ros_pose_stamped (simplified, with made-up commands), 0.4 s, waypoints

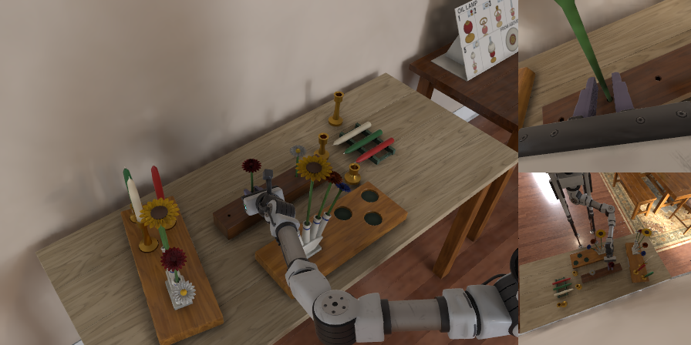R 977 113 98, 84 -21 -50, -24 -97 0, 22. Base. Camera 166 688 1202, 56 -42 -72, -61 -80 -1
pose: {position: {x: 0.9772, y: 0.1125, z: 0.0982}, orientation: {x: 0.859, y: -0.103, z: 0.498, w: 0.061}}
gripper: {position: 0.0222}
base: {forward: 0.0000, left: 0.0000, turn_left: 0.000}

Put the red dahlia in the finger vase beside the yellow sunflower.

pose: {position: {x: 0.9768, y: 0.1132, z: 0.0980}, orientation: {x: 0.859, y: -0.103, z: 0.498, w: 0.061}}
gripper: {position: 0.0192}
base: {forward: 0.0000, left: 0.0001, turn_left: 0.000}
